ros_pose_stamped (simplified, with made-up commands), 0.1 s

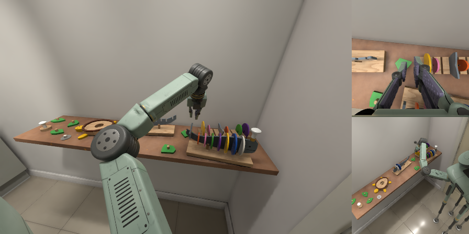R 777 248 143, 41 21 -89, 45 -89 0, 16. Base. Head 30 28. Camera 235 46 427, 77 45 -46, 50 -86 0
pose: {position: {x: 0.7773, y: 0.2483, z: 0.1432}, orientation: {x: -0.946, y: -0.225, z: -0.229, w: 0.054}}
gripper: {position: 0.0160}
base: {forward: 0.0000, left: 0.0000, turn_left: 0.000}
head: {pan: 0.526, tilt: 0.483}

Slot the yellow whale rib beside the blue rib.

pose: {position: {x: 0.7956, y: 0.2069, z: 0.1332}, orientation: {x: -0.946, y: -0.224, z: -0.230, w: 0.052}}
base: {forward: 0.0000, left: 0.0001, turn_left: 0.000}
